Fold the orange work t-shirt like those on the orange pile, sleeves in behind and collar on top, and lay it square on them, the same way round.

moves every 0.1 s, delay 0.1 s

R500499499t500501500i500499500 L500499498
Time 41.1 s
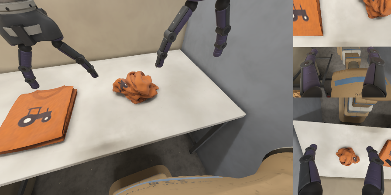C549 R524532307500600500405500469126t500426646i500574647e571471277 L445549307500600500595500531126t500575646i500426647e428481252 E482549

R498501501t500512500i500488500
R496505506e496501503
R493511512t500510499i500490499e494501505
R491515516t500507499i500490499e491504511
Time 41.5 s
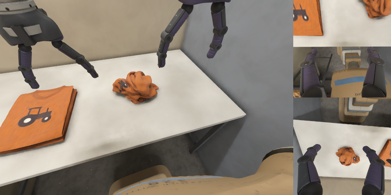C549 R523533309500600500405500469109t500437646i500562647e570471277 L445549307500600500595500531126t500575646i500426647e428481252 E482549

R488518520t500506500i500496500
R486521524t500506500i500495500
R485523526t500500501i500493501
R485524527t500511502i500472499
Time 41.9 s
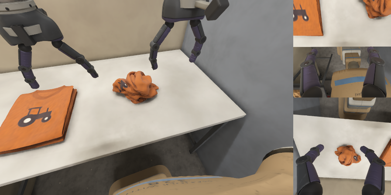C549 R518542318500600500405500469095t500444646i500556647e566474284 L445549307500600500595500531126t500575646i500426647e428481252 E482549

R485525528t500502500i500499500
R484525529t500503500i500499500
R484525528t500497499i500513500
R484524527
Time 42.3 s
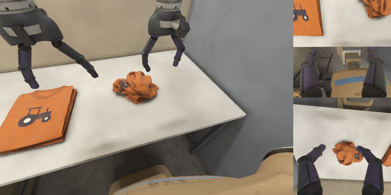C549 R511553331500600499405500469082t500448647i500547647e557480293 L445549307500600500595500531126t500575646i500426647e428481251 E482549

R484524528
R485523527
R487521525
R488519522
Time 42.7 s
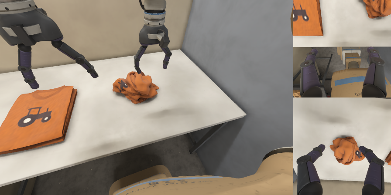C549 R505563341500600499405500469089t500447646i500553647e546489300 L445549307500600500595500531126t500575646i500426647e428481251 E482549

R490515517
R493511512
R496506507
R498502502
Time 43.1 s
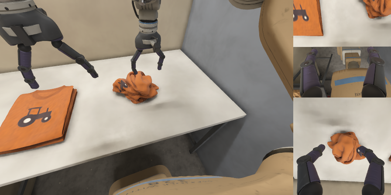C549 R501570349500600500405500469090t500447646i500553647e538497303 L445549307500600500595500531126t500575646i500426647e428481251 E482549

hold
hold
L500499499
hold
hold
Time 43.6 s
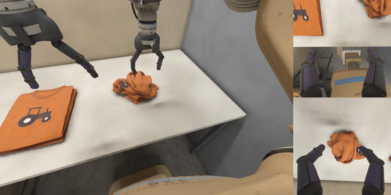C549 R500571350500600500405500469090t500447646i500553647e537498303 L445549307500600500595500531126t500575646i500426647e428481251 E482549

R502498497
hold
hold
hold
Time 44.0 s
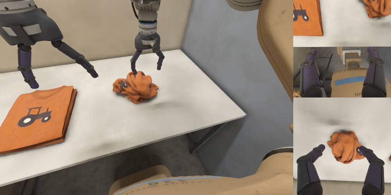C549 R501570350500600500405500469090t500447646i500553647e538497303 L445549307500600500595500531126t500575646i500426647e428481251 E482549

hold
B505497500
B514493500
B524489500
B530485500
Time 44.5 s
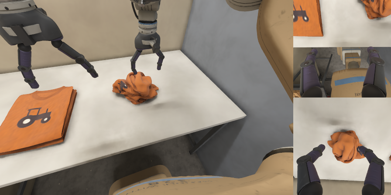C549 R501570350500600501405500469090t500447646i500553647e538498305 L445548307500600500595500531126t500575646i500426647e429481254 E482549

B534483501
B535483501
B534484500
B528486500
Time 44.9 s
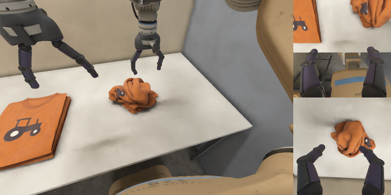C549 R501571350500600500405500469090t500447646i500553647e537497303 L445549307500600500595500531126t500575646i500426647e428481251 E482549

B520490500
B510495500
hold
hold
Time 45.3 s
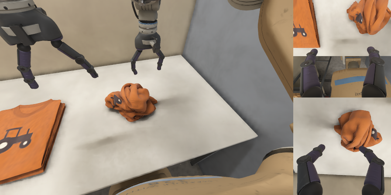C550 R501570349500600500405500469090t500447646i500553647e538497302 L445549306500600500595500531126t500575646i500426647e428481250 E482549

hold
hold
R501500500
hold
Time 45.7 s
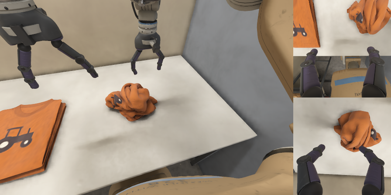C549 R501570350500600500405500469090t500447646i500553647e538497303 L445549307500600500595500531126t500575646i500426647e428481251 E482549

hold
hold
hold
hold
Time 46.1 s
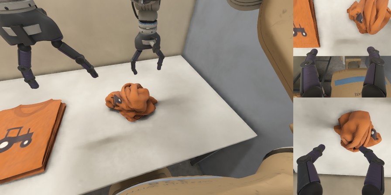C549 R501570350500600500405500469090t500447646i500553647e538497303 L445549307500600500595500531126t500575646i500426647e428481251 E482549

R502500498500497500500t500511500i500492500
R503501498501495501500t500514500i500489500
R504502498501492501500i500489500
R504504498500490501500t500497500i500497500e507504506
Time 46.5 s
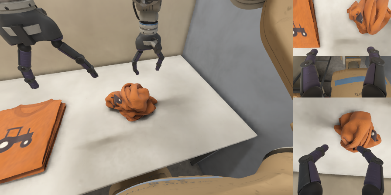C549 R501571350499600501406499465071t500458647i500545647e539497303 L445549307500600500595500531126t500575646i500426647e428481251 E482549

R505505499501487502500t500508498i500480497e509506509
R506506499501485502500t500501500i500496500e512505509
R507506498501484502500t500510499i500482497e513503507
R507506498501484502500t500498501i500506501e513503507
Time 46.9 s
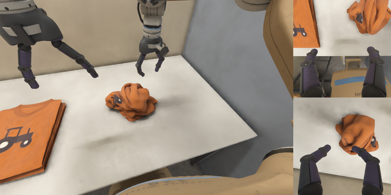C549 R503574350497600501416498447055t500462646i500534646e544497306 L445549307500600500595500531126t500575646i500426647e428481251 E482549

R507506498501484502500t500498500e512504507
R507506498501484502500e512504507
R506506498501484502500
R507506499501484502500
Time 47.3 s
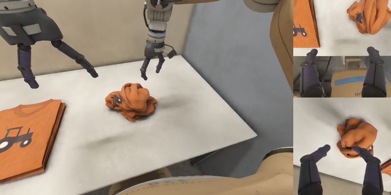C549 R506576350493600502430496428061t500461646i500538647e551498309 L445549307500600500595500531126t500575646i500426647e428481251 E482549

R507506499501484502500e511506507
R507506499501485502500
R506506498501484502500
R506506498501483502500
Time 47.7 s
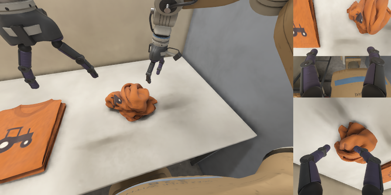C549 R508580350490599501449496414061t500461646i500539647e556499311 L445549307500600500595500531126t500575646i500426647e428481251 E482549

R506506498501484502500
R506506499501484502500e509509506
R507506499501484502500e509509506
R507506499501484502500
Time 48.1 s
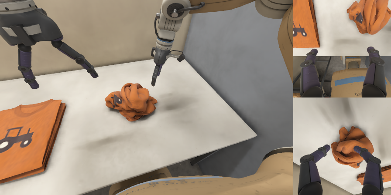C549 R511583350487599500472496404061t500461646i500539647e561501313 L445549307500600500595500531126t500575646i500426647e428481251 E482549

R506506498501484502500
R506506498501484502500e507508505
R506506499501484502500
R506506499501484502500
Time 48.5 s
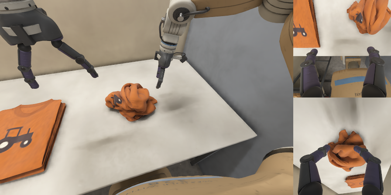C549 R514586350484599498495497400061t500461646i500539647e565503314 L445549307500600500595500531126t500575646i500426647e428481251 E482549

R505507499501484502500
R505508498501485502500e505510505
R504510498501486502500e505512506
R502513498501488502500
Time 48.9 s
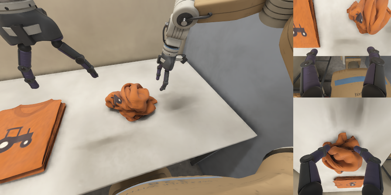C549 R516590350482598495518498402061t500461646i500539647e568505316 L445549307500600500595500531126t500575646i500426647e428481251 E482549

R499518497501492501500
R497521497501495501500
R495522497501497500500
R495521497500498500500
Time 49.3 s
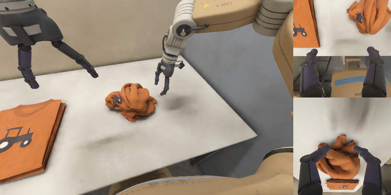C549 R515598349481598494530500404061t500461646i500539647e569510318 L445549307500600500595500531126t500575646i500426647e428481251 E482549

R495517497
R496513497
R498506498
hold
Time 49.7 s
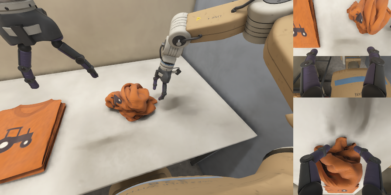C549 R514606349482598494531500405061t500461646i500539647e567515320 L445549307500600500595500531126t500575646i500426647e428481251 E482549

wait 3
R499498499
hold
R499498499
R499498499
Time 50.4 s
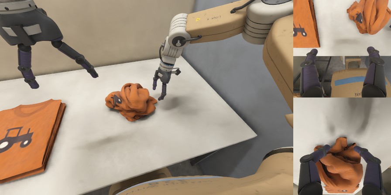C549 R513606349481598494531500405061t500461646i500539647e567515320 L445549307500600500595500531126t500575646i500426647e428481251 E482549

hold
hold
R499501498i500499500
R498504498t500507499i500490498
R497507499t500503500i500497500
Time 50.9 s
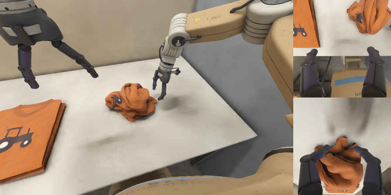C549 R513606349481598494531500405061t500461646i500539647e567516320 L445549307500600500595500531126t500575646i500426647e428481251 E482549

R497510499501500500500t500510499i500486498
R496512499t500499501i500503501
R495512499e495515504
R496512499
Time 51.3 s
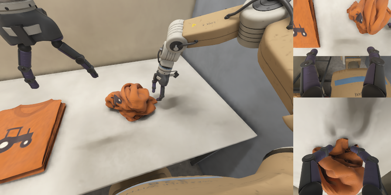C549 R512611349481598494531500405044t500468646i500529646e565518321 L445549307500600500595500531126t500575646i500426647e428481251 E482549

R497511499t500498500i500503500
R497508499
R498506499
hold
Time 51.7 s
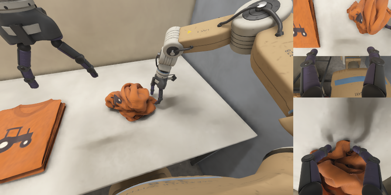C549 R510615349481598494531500405055t500464646i500536647e564523322 L445548307500600500595500531126t500575646i500426647e428481251 E482549

hold
hold
R499499498
R499501498
R499503498
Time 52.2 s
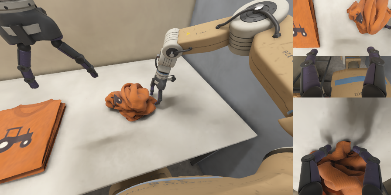C549 R510616349481598494531500405056t500463646i500536647e563524322 L445548307500600500595500531126t500575646i500426647e428481251 E482549

R499503498
R499502498
R499502498
R499503499
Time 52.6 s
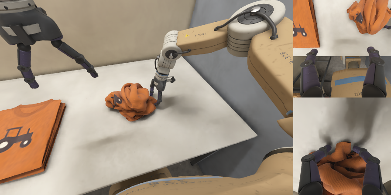C549 R510618349481598494531500405056t500463646i500536647e563525322 L445548307500600500595500531126t500575646i500426647e428481251 E482549

R499503499
R500498498
hold
hold
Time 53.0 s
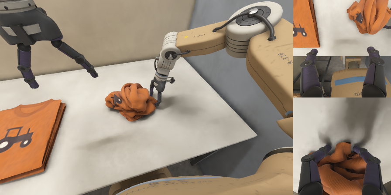C549 R509619349482598494531500405056t500463646i500536646e563525323 L445548307500600500595500531126t500575646i500426647e428481251 E482549

R500499499
hold
hold
Rt500504500i500496500
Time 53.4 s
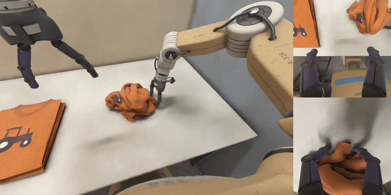C549 R509619349481598494531500405056t500463646i500536647e563525322 L445548307500600500595500531126t500575646i500426647e428481251 E482549

Rt500508498i500489498
Rt500520495i500471492
Rt500525492i500464487
R500499499t500498502i500504502
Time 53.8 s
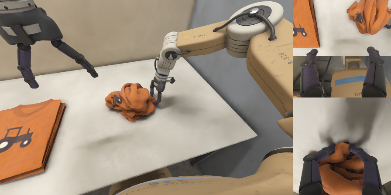C549 R509619349481598494531500405024t500478643i500518643e563525322 L445548307500600500595500531126t500575646i500426647e428481251 E482549

R500500499t500489504
Rt500485505i500522508
Rt500494501i500509502
Rt500501501i500500501
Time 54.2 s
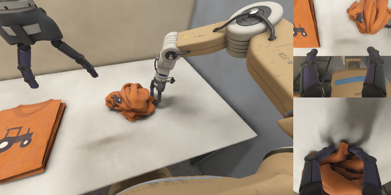C549 R509619349481598495531501405036t500472646i500525646e563525322 L445548307500600500595500531126t500575646i500426647e428481251 E482549

R500501498t500509498i500487497
Rt500521493i500471489
Rt500529487i500459479
R500499499t500498502i500506503
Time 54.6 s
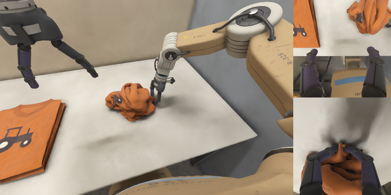C549 R509620349481598494531500405005t500486642i500508641e563525322 L445548307500600500595500531126t500575646i500426647e428481251 E482549

Rt500494504i500508505
R500499498t500498502i500503503
R499501498t500500501
Rt500499501i500499501
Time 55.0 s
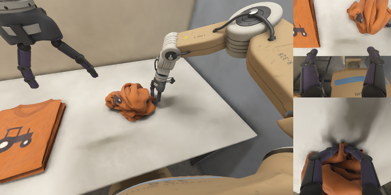C549 R509619349481598495531501405011t500484644i500512644e563525323 L445548307500600500595500531126t500575646i500426647e428481251 E482549

R500501498i500501501
R500500498t500499501i500500501
Rt500505499i500493498
R500501498t500510497i500485494
Rt500510497
Rt500510497i500487494
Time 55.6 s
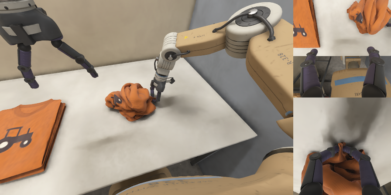C549 R509619349481598495531501405003t500487643i500507643e563526322 L445549307500600500595500531126t500575646i500426647e428481251 E482549

Rt500518491i500475485
Rt500526485i500465475
Rt500528483i500462471
Rt500528483
Ri500461471
hold
hold
R500501498
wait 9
R503494499500501502500 L498499497502501500500t500491500i500510500
R506487500500502504500 L497499496503502499500t500493502i500507503
